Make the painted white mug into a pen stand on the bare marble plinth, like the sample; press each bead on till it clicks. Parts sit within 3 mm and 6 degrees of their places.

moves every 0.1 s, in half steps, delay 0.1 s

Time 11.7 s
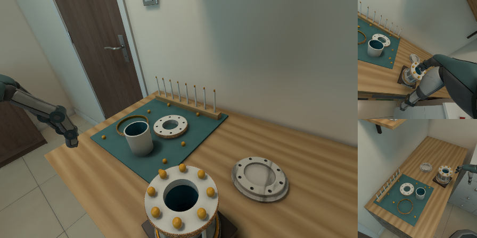C535 R444535296500600501592500539096t515488623i521606624m504606625e338482246

hold
Rt500499499i500502499
Rt500492497i500509496m500505498
Rt498484492i500516490m500514492
Rt499480487i500522484m500518487
Rt501484487i500516487m500517486
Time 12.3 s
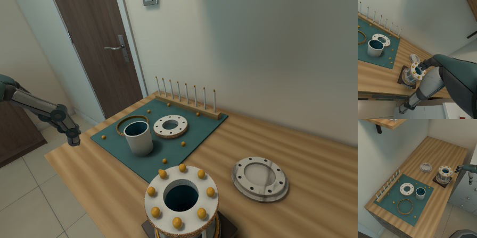C535 R444535296500600501592500539096t515480620i521613621m504612622e338482246

Rt500491491i500510491m500511490
Rt498497495m500506495
Rt498499498
Rt501499499
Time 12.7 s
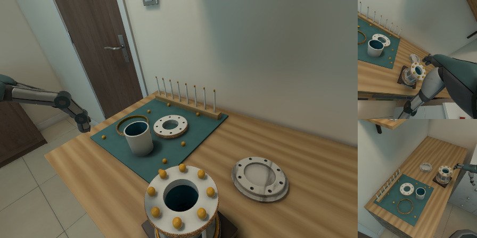C535 R444535296500600501592500539096t514464607i521630607m504629608e338482246

R500496500
R500486500e500486500
R500472500t501500500e500470500
R500460500e500460500
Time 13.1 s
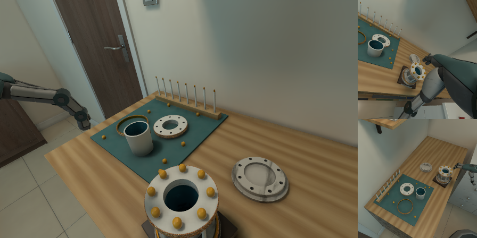C535 R444534296500600501592500539096t515463606i521630607m504630608e338481246

R500452500e500458500
R500448500e500458500
R500454500e500458500
R500460500e500458500
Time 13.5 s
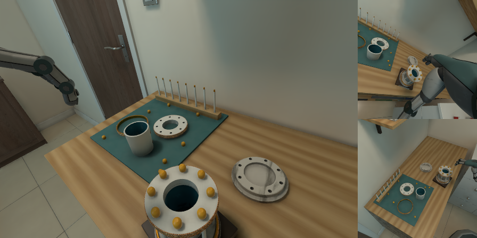C535 R444524296500600501592500539096t515464606i521630607m504630608e338472246

R500460500e500458500
R500460500e500458500
R500456500e500458500
R500458500e500458500
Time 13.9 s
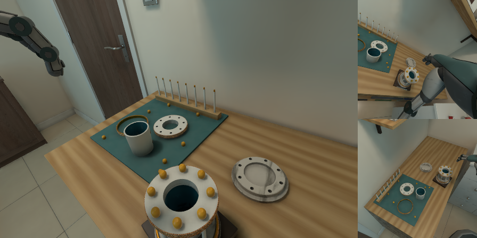C535 R444515296500600501592500539096t516464606i521630607m504630608e338463246

R500460500e500458500
R500460500e500458500
R500458500e500458500
R499462499e500458500
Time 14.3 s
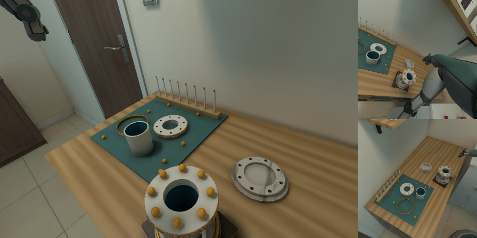C535 R444506296500600501592500539096t516464606i521630607m504630608e338454246

R499474499e500460500
R500488500e500476500
hold
hold
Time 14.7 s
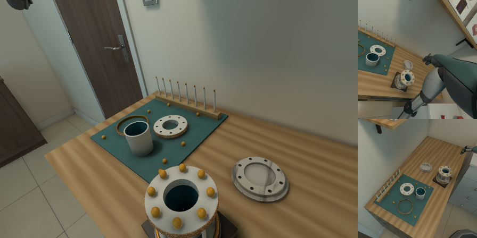C535 R444500296499600501592500539096t516464606i521630607m504630608e338446246

hold
hold
hold
B506500504
B517500512
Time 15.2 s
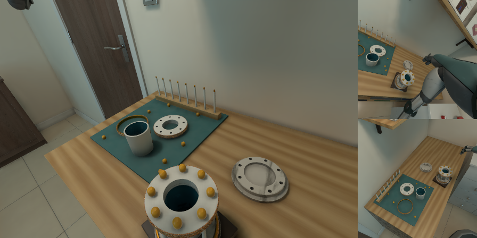C535 R444500296500600501592500539096t516464606i521630607m504630608e338446246

B532501523
B544501533
B554502538
R501500501 B559502542
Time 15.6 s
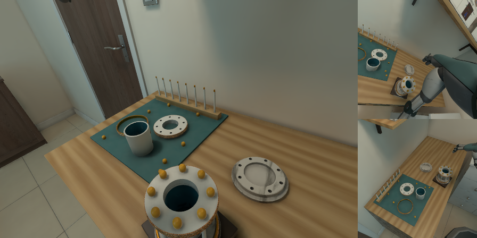C535 R453500312500600501589500546096t515464606i521630607m504630608e354446255

B561502544
B559502542
B553502539
B544502532
